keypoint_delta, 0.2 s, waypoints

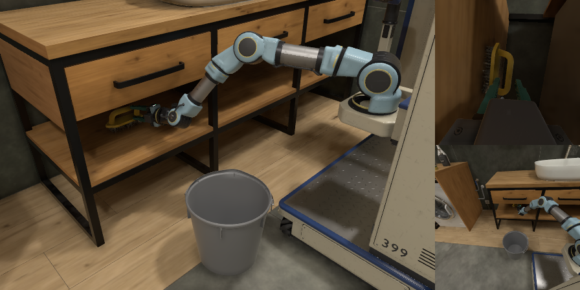R -342 656 1334, -81 18 56, -14 -98 11, 34. Camera 1018, -1 52 85, 100 1 0

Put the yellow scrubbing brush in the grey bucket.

R471507517502501502502501503
